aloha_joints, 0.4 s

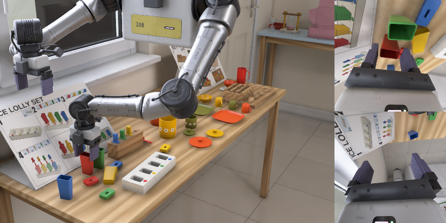R joints 52 32 -47 105 62 -115 54, 512 -188 336, 0 0 -100, 0 100 0, 94. L joints 47 2 -87 79 48 -83 80, 402 -94 79, 0 0 -100, -2 100 0, 55. Torso joints 418. Base. Camera 1361 731 747, -82 -44 -38, -48 88 1
[0.822, 0.033, -1.525, 1.377, 0.831, -1.451, 1.395, 0.58, 0.916, 0.565, -0.819, 1.832, 1.089, -2.011, 0.946, 1.00, 0.418, 0.000, 0.000, 0.000]

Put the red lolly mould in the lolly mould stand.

[0.807, 0.026, -1.530, 1.344, 0.818, -1.425, 1.381, 0.58, 0.916, 0.565, -0.819, 1.832, 1.089, -2.011, 0.947, 1.00, 0.418, 0.000, 0.000, 0.000]
